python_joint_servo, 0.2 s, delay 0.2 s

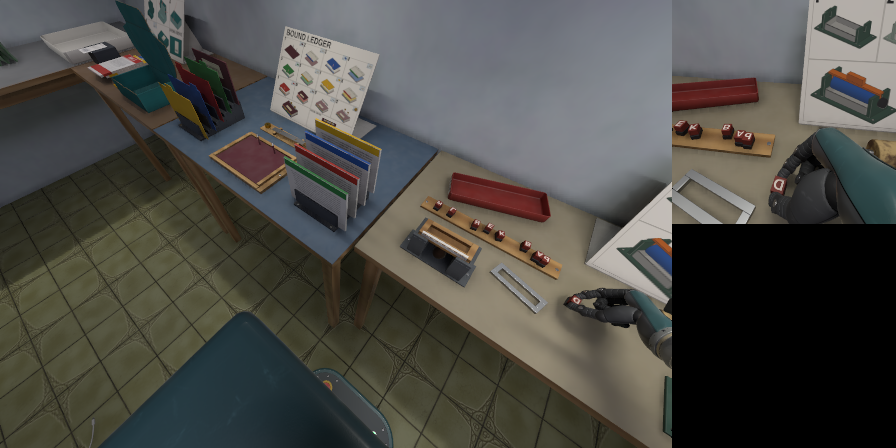R joints 68 71 -91 99 72 -21 58, 575 -245 45, 10 57 -82, 98 -18 0, 6, tips 15 32 124, 15 62 125, 7 44 74, -10 40 66, -21 39 59. Torso joints 680. Base. Camera 110 41 572, 46 38 -81, 63 -77 0
arm.servo_j([1.194, 1.238, -1.591, 1.734, 1.251, -0.371, 1.020])
arm.gripper.move(0.006)
arm.move_thumb(0.015, 0.032, 0.124)
arm.move_index(0.015, 0.062, 0.125)
arm.move_middle(0.007, 0.044, 0.074)
arm.move_ring(-0.010, 0.040, 0.066)
arm.move_little(-0.021, 0.039, 0.059)
torso.move(0.680)
base.move(0.000, 0.000, 0.000)

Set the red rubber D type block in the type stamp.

arm.servo_j([1.329, 1.264, -1.504, 1.851, 1.378, -0.596, 0.983])
arm.gripper.move(0.000)
arm.move_thumb(0.017, 0.050, 0.119)
arm.move_index(0.018, 0.045, 0.119)
arm.move_middle(0.007, 0.044, 0.069)
arm.move_ring(-0.010, 0.040, 0.061)
arm.move_little(-0.020, 0.040, 0.054)
